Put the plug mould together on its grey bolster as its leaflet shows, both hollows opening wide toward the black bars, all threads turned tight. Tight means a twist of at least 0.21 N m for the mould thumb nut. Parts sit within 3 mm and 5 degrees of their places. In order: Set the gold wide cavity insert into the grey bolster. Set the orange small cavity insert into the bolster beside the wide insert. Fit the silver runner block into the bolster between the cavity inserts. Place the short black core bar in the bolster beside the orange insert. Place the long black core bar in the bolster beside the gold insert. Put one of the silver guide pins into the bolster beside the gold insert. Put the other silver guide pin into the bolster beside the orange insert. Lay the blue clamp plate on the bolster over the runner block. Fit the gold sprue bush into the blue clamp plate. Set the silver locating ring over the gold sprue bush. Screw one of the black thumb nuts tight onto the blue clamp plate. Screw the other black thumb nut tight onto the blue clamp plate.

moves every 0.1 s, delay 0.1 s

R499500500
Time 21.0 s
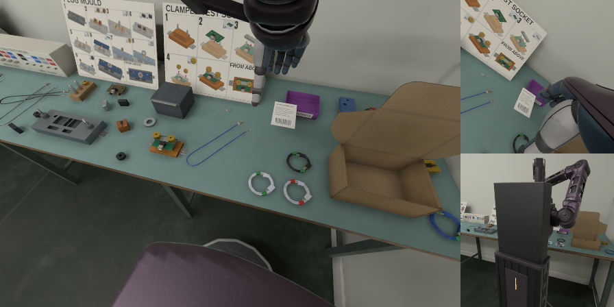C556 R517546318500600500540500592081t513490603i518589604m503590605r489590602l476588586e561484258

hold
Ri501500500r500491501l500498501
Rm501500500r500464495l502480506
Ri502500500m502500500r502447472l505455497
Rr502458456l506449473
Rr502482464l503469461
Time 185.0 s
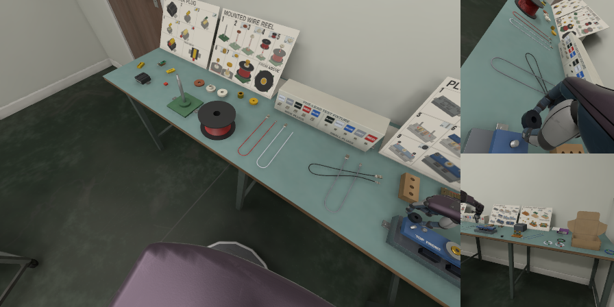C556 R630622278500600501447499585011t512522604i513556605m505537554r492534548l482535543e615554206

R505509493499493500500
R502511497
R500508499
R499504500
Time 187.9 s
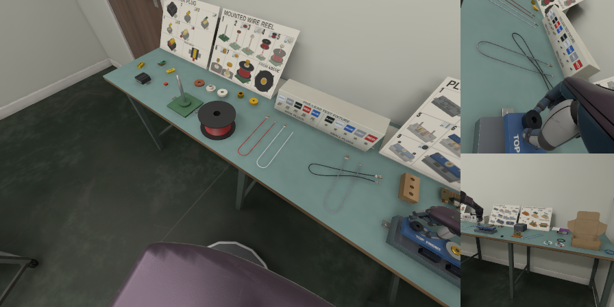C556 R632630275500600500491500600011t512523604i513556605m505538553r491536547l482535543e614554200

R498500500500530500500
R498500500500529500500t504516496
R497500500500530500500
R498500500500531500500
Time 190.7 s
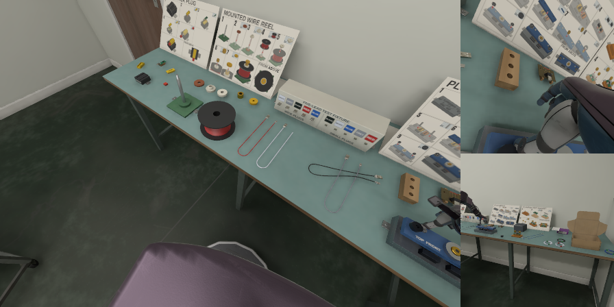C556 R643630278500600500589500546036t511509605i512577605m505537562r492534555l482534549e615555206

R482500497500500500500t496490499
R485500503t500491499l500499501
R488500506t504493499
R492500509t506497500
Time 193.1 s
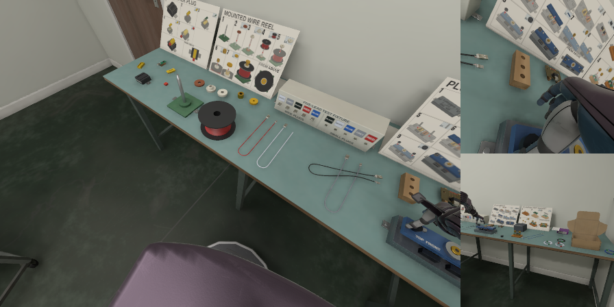C556 R638631282500600500589500546048t515496604i512577605m505537562r492534556l482533550e616557210

R510499504t501506500
R512500499t500507500
R513500496
R510500490
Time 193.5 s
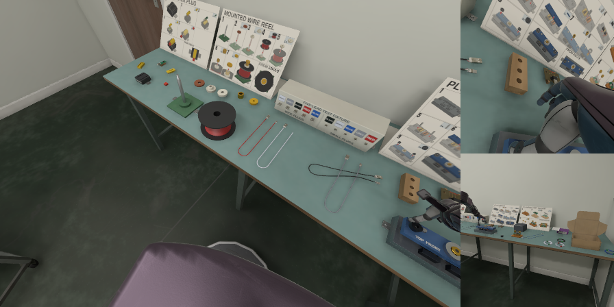C556 R643631283500600500589500546042t520502604i512577605m505537562r492534556l482533550e616556211

R505500485t496503501
R497500484t495501501
R490500486t494498500
R488501491t494493500
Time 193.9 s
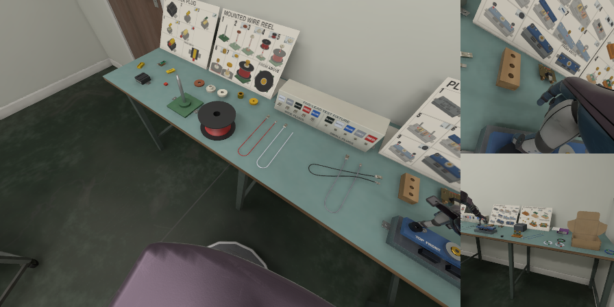C556 R643630278500600500589500546029t519515604i512577605m505537562r492534556l482533550e615555206

Rt494487500
Rt496483500
Rt498481499
Rt501483498
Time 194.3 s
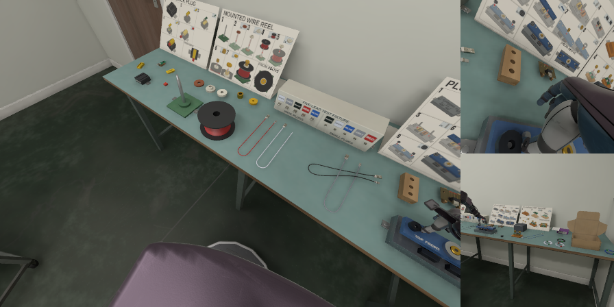C556 R642631277500600500589500546037t509507604i512577605m505537562r492534556l482533550e615555206

Rt503487498
Rt505491499
Rt506498500i500498500
R499496500t504514502i500487500
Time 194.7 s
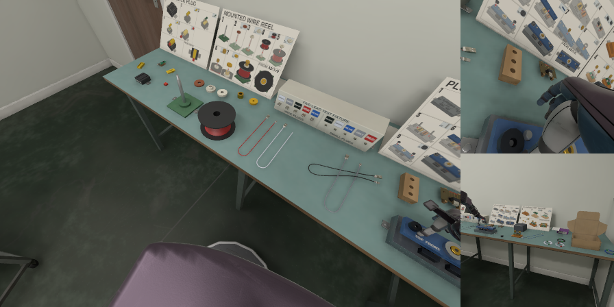C556 R642631277500600500589500546048t510496603i512576605m505537562r492534556l482533550e615555206

R500491499t503516502
R494489499t502515501i500495500
R483492499t502506500i500499500
R475496498t503508500i502487498m500500499r500500499l501500499
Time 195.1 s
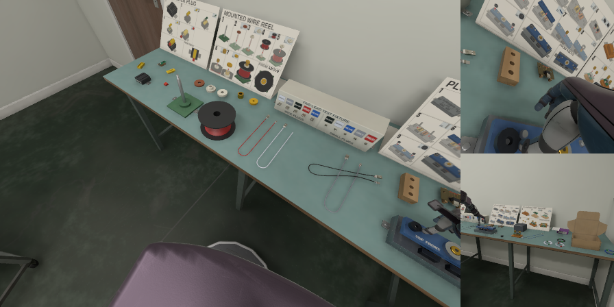C556 R639628276500600500589500546026t509512604i512566605m505537562r492534556l482533550e615554204

R472498499t505523495i504470491m500500497r500500497l501500498
R479501499t506539485i506461481
R490505499t500495501i498513503m500500501r500500501l500500501
R497508500
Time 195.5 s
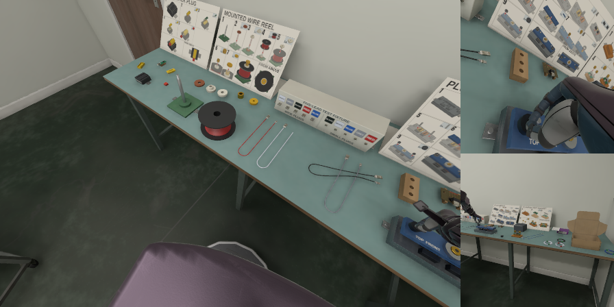C556 R632628275500600500589500546000t513531601i516541599m505537560r492534554l482533549e615555203

R499507500
Rt499484503i498516503
R500508500t500495500i498517502
Ri498518502
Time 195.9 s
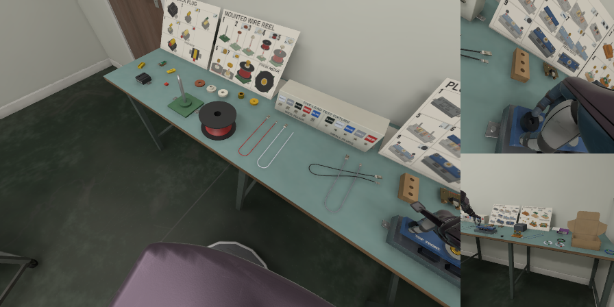C556 R632628276501600501589499546018t512514605i514553603m505537562r492534556l482533550e616555204

Ri498520502
Ri498522502
Ri498524502
R502508501i498526502
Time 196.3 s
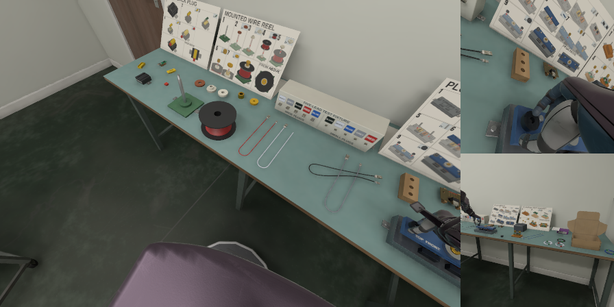C556 R632628276501600501589499546019t512514604i514555603m505537562r492534556l482533550e616555204

R505509502t500492500i499535499
R510510506t500487500i500544496
R514510511i500534495
R511502515i500497501
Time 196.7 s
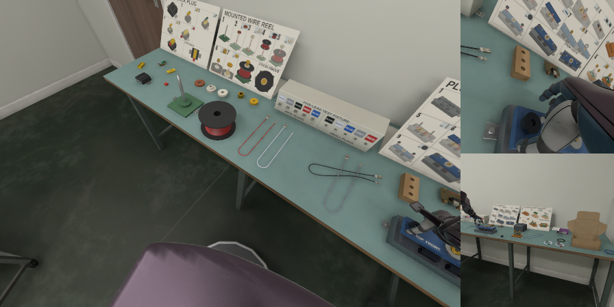C556 R634631277500600500589500546049t512504604i513595601m505537562r492534556l482533550e615556205

R508498516i499484504
R507498513i500485504
R509498510
R511499506t500505501
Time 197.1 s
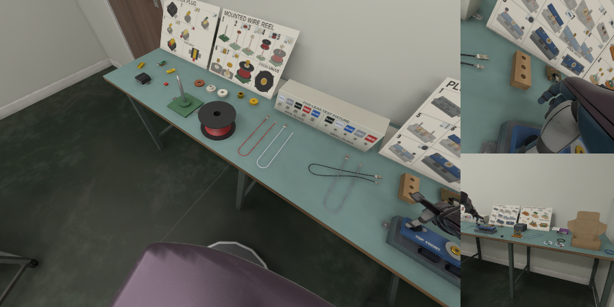C556 R638631282500600500589500546049t514496604i513578605m505537562r492534556l482533550e616557210

R514499503t499507501i500499500
R516499499t497508501
R516500493t495509501
R510500485
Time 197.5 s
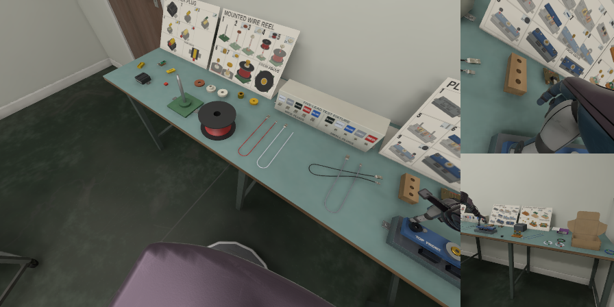C556 R644631283500600500589500546041t517504605i513577605m505537562r492534556l482533550e616557210

R501500482t494502500
R491499486t498498499
R485499492t500496499
R484500497t502494500
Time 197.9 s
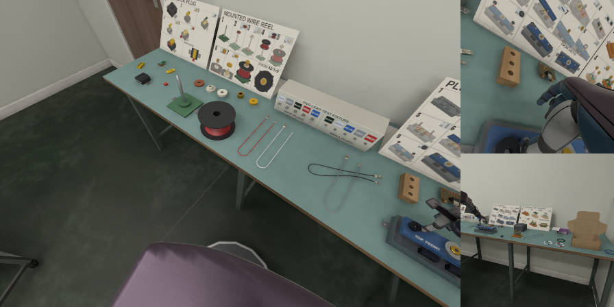C556 R642631277500600500589500546035t509509604i513577605m505537562r492534556l482533550e615556206

R484500501t504491500
R485500505t506490500
R488500509t508492500
R493500513t509496500
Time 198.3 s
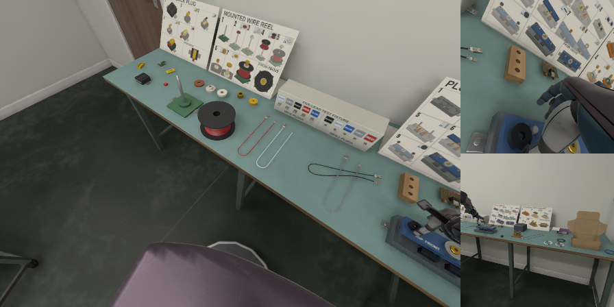C556 R637631278500600500588500547047t510497604i513577605m505537562r492534556l482533550e615556207

R498500513t507500500
R503500511t504502500
R506499509t500503500
R509499506t497504500e501499506
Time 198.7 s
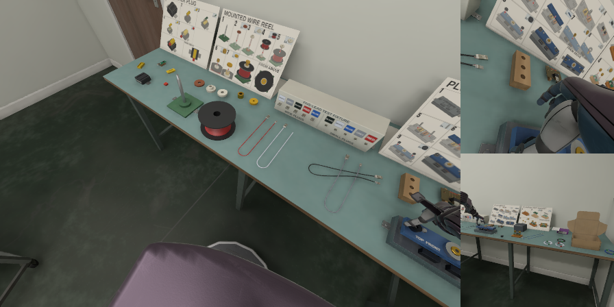C556 R638631282500600500589500546047t517497604i513577605m505537562r492534556l482533550e616557210

R511499503t496505501e501497504
R514500498t495504501
R513500493t494504501
R509500485t493504500
